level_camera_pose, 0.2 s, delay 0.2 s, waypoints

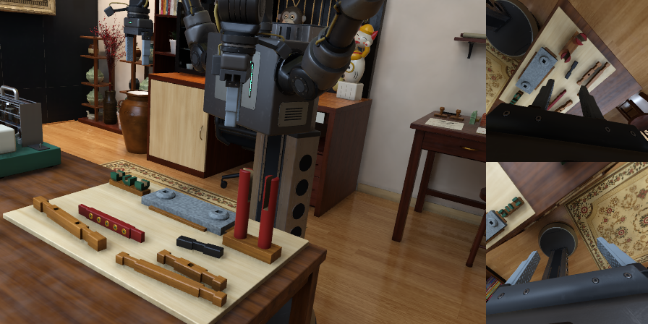R -321 113 1345, 0 100 -1, -60 0 80, 110. L -5 159 797, 0 100 0, -10 0 -100, 48. Camera 1209, 3 30 95, 100 -9 0
R420528586500600499440500580110 L499540449500600500490500400048

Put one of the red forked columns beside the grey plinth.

R420529586500600500439500579110 L506550452500600500461500408048
